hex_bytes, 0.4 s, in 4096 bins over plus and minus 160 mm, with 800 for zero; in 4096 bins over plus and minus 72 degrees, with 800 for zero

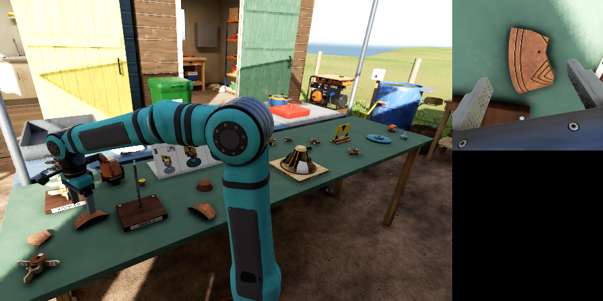R -460 523 679, 0 100 0, -84 0 55, 87. Base. Camera 599, 1 41 91, 100 -3 0

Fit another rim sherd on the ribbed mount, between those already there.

7F67FBA3A808808819347800800800
